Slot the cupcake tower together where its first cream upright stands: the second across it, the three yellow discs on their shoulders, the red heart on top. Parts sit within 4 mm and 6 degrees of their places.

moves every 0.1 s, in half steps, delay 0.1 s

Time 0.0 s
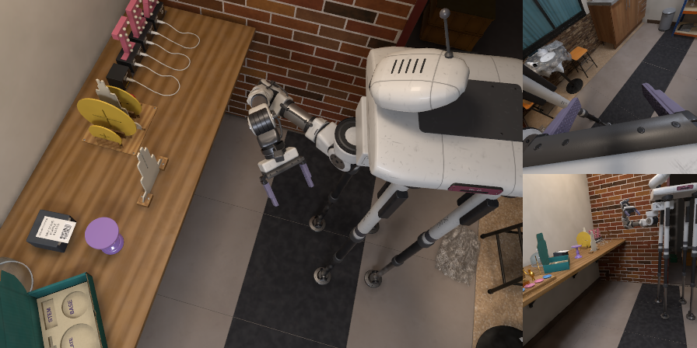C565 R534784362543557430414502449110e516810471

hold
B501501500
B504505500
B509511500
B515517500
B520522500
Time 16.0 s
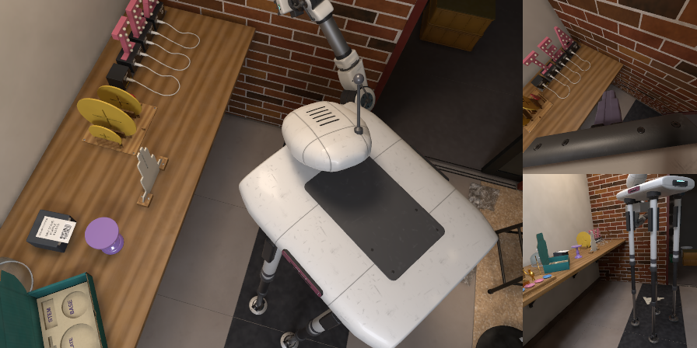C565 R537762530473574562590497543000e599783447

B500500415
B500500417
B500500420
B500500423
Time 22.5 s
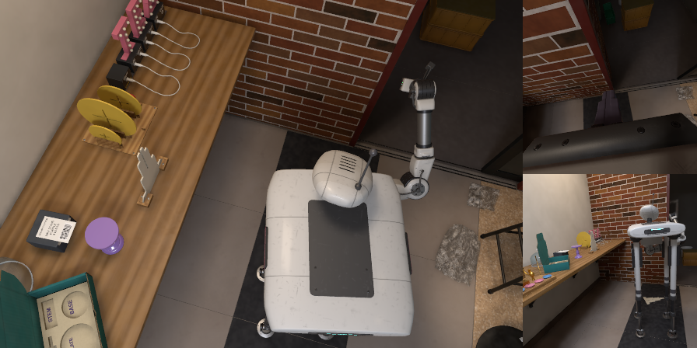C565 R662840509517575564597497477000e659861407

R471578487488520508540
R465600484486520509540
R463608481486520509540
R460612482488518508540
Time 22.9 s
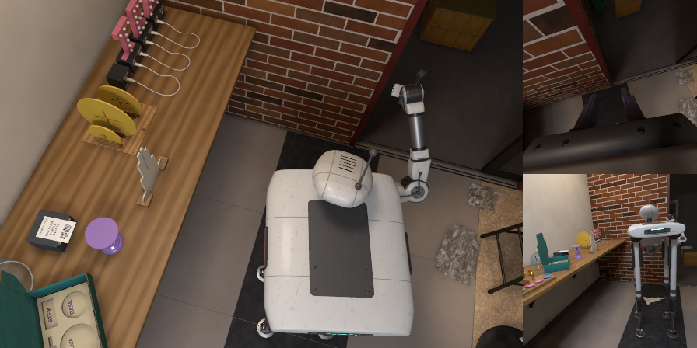C565 R657854507521580557594499467048e660865405

R460610482489516506540e505534480
R461610480490516507528e503520470
R461610480490516507500
R462612479490516507500
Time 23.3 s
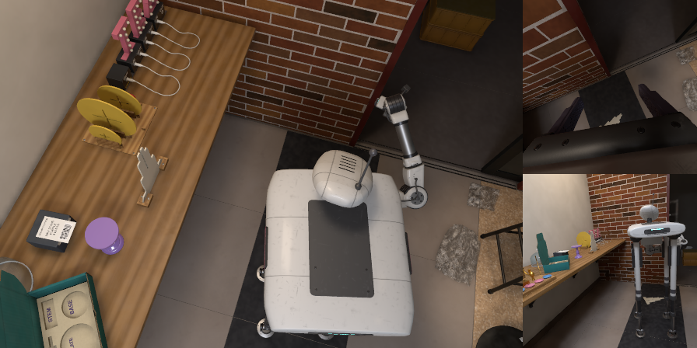C565 R649877503523585548589501455105e661872401

R461612480490514507500
R462612479490516507500
R462610479492516506500
R462612479492516506500
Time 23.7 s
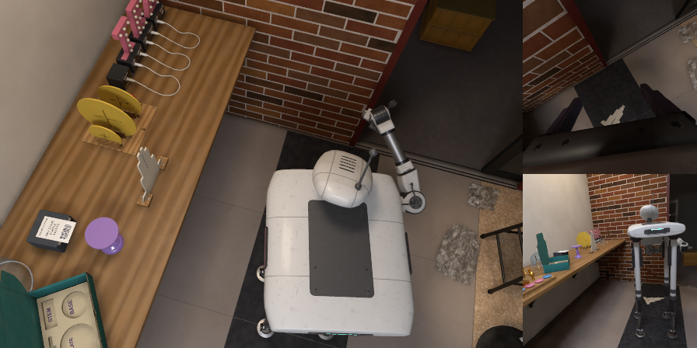C565 R641902498524589539583502444105e662883398

R462612479492516506500
R464612477492516509500
R464610477493516507500
R464610477493516507500
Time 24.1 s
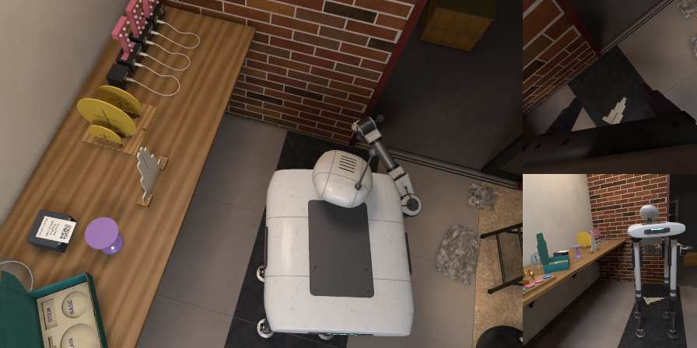C565 R633925493523592531576503435105e661893397

R464612477492514506500
R465612476493514507500e484564496
R465612476493516507500
R465612476493516507500
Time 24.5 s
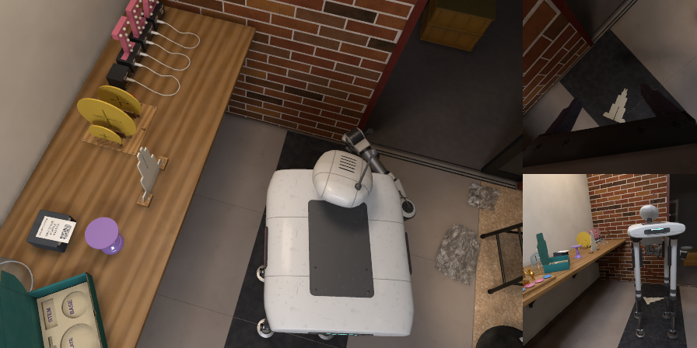C565 R627944489522594525570503428105e659902397

R465612476493516507500
R465610476495514506500
R465610476495514506500
R467612474493514507500
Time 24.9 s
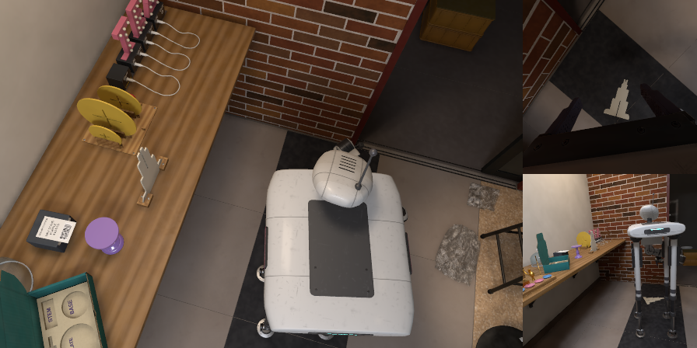C565 R619970483520596518560503420105e654917396

R468612476495516509500
R468612476496516507500e468558487
R467610474496514507500e466556487
R467610474496512507500e466552490
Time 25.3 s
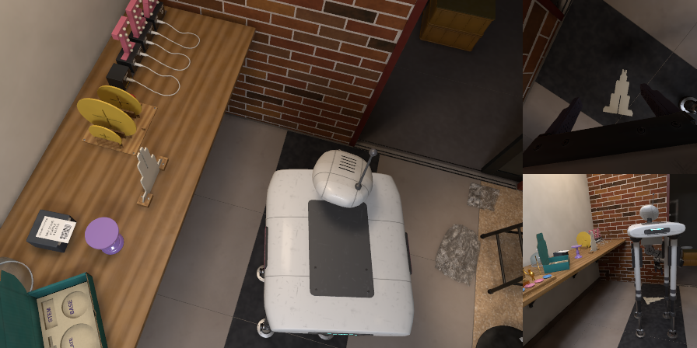C565 R612992478516598513551503414105e647928393

R469610474496514507500e467546491
R469612474496514507500e466546493
R469612474496514507500e463546493
R468612476496514507500e472532507
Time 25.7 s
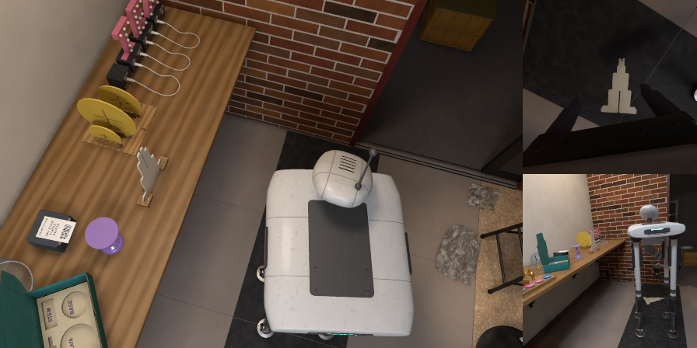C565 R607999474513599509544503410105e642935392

R471612476496514507500e485518522
R472610477496512507500e494508536
R472610477497514509500e494508541
R474604478497514509500e489510541
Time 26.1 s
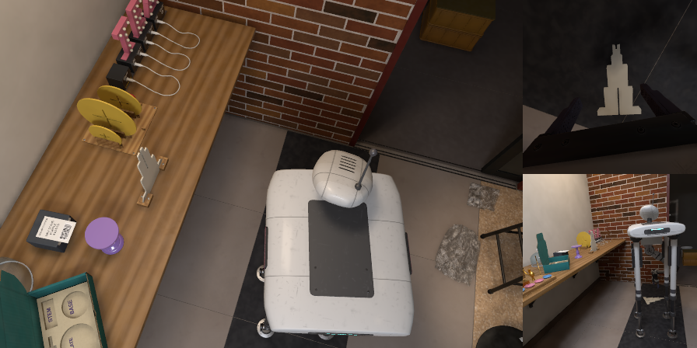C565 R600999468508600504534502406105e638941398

R478598480497514509500e483516539
R484582485496512507500e480516533
R488566489496512507500e484512532
R494544492497508506500e488508522
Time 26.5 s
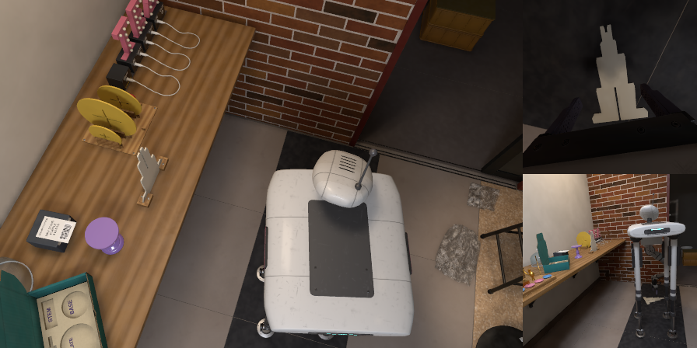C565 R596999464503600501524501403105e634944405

R496528496499506504500
R499512499
hold
hold
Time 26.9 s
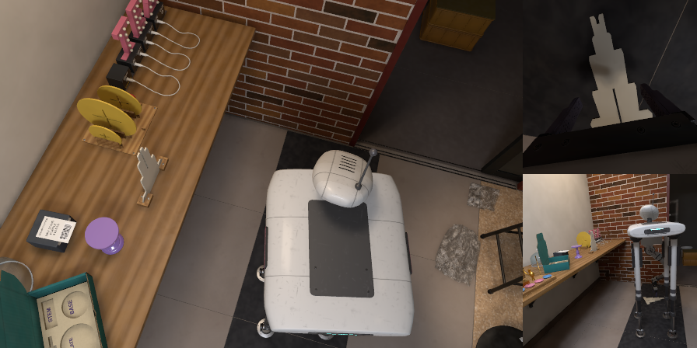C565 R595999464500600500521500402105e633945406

hold
R500506500500500500492e502498510
R501514499e501498517
R503526497e494504519
R506536497499502501500e488506522
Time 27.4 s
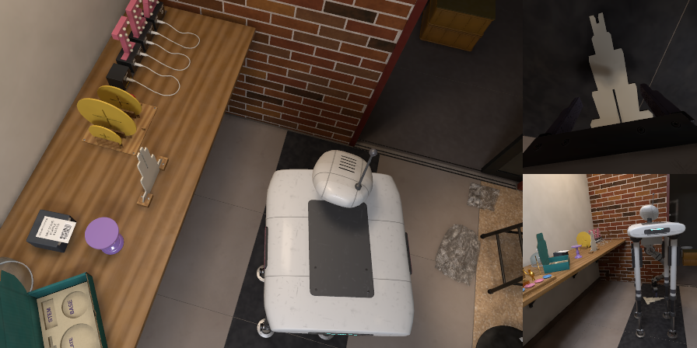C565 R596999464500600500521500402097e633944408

R504542496e484510523
R506544497e484510526
R503544497e481512523
R503540497e481510526
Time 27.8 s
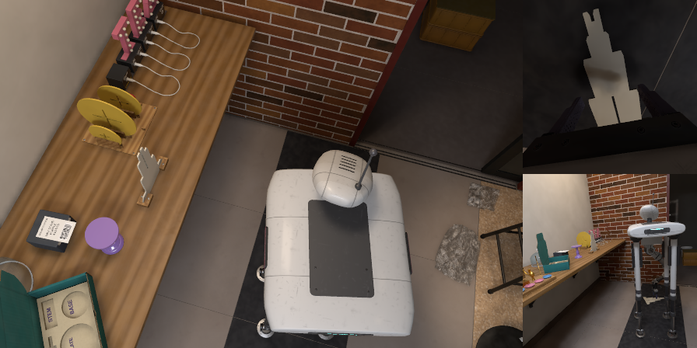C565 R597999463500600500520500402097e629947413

R501534499e481510520
R503530500e481512515
R500524500e485510513
R500518500e491504516
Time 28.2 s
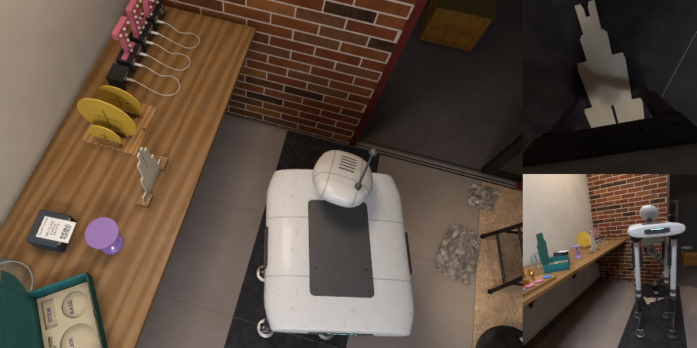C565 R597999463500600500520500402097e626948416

R500512500
R500510500
R500510500
hold
